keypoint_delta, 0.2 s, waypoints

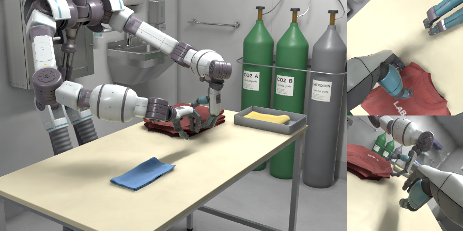R 69 676 1979, 33 89 32, 64 -47 62, 31, tips 21 32 153, 30 83 154, 6 84 155. L 108 670 2176, -64 62 46, -49 -79 37, 64, tips 21 -16 154, 30 -101 155, 5 -101 155. Base. Camera 764, 0 29 96, 100 0 0

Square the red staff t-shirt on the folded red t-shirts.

R500500500503498503497502497t500500500m500500500 L502502499503507498496495503t500497500i500505500m500505500
